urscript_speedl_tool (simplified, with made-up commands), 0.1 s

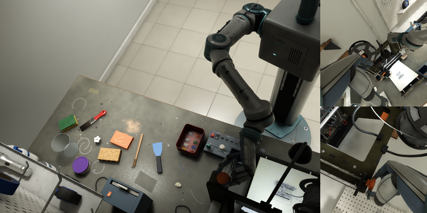R 15 842 217, -88 26 -40, 40 -6 -92, 11, tips 13 24 121, 16 69 123, 7 32 70, -8 28 65, -16 31 56. L 366 697 343, 0 100 0, 54 0 84, 93, tips 15 10 122, 21 -103 119, 4 -105 123, -13 -106 119, -28 -102 98. Camera 2063, -18 85 49, 98 21 0

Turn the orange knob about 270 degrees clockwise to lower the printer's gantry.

right: speedl(in_tool([0.000, 0.000, 0.000, 0.37, -0.03, 0.12]), a=5)
right: rq_move(255)
right: set_thumb([0.000, 0.000, 0.000])
right: set_index([0.000, 0.000, 0.000])
right: set_middle([0.000, 0.000, 0.000])
right: set_ring([0.000, 0.000, 0.000])
right: set_little([0.000, 0.000, 0.000])
left: speedl(in_tool([0.000, 0.000, 0.000, 0.00, 0.00, 0.00]), a=5)
left: rq_move(0)
left: set_thumb([0.000, 0.000, 0.000])
left: set_index([0.000, 0.000, 0.000])
left: set_middle([0.000, 0.000, 0.000])
left: set_ring([0.000, 0.000, 0.000])
left: set_little([0.000, 0.000, 0.000])
